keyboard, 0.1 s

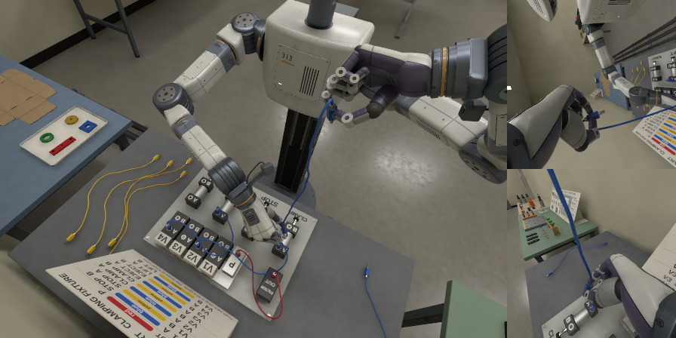R 103 679 271, 63 76 13, 14 5 -99, 4, tips 15 34 125, 15 61 126, 7 44 74, -10 40 66, -21 40 59. L 123 282 305, -77 57 -28, 34 0 -94, 3, tips 17 -33 107, 19 -57 107, 6 -45 63, -10 -44 55, -22 -42 51. Base. Camera 897, 3 82 57, 100 -3 0

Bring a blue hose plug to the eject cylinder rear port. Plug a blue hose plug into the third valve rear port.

R> x4 thumb 0 3 -2 index 1 -4 -2 L> x3
